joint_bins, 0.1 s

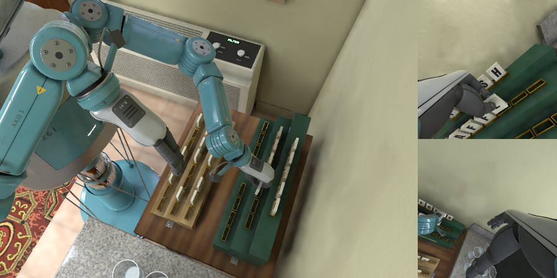R joints 116 -3 -60 70 65 -113 64, 467 38 636, 0 0 -100, 100 0 0, 96, tips 15 -12 123, 21 106 124, 4 106 125. L joints 64 34 -70 81 26 -71 70, 623 241 226, 11 4 -99, -94 -32 -12, 0, tips 15 -38 124, 17 -56 125, 7 -44 63. Torso joints 421. Base. Camera 699 -92 1148, -28 35 -89, 80 60 -2

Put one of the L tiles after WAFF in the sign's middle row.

128 128 128 128 128 128 128 255 128 128 128 128 128 128 128 128 128 128 127 128 126 128 130 127 0 128 128 128 128 128 128 128 128 128 128 128 128 128
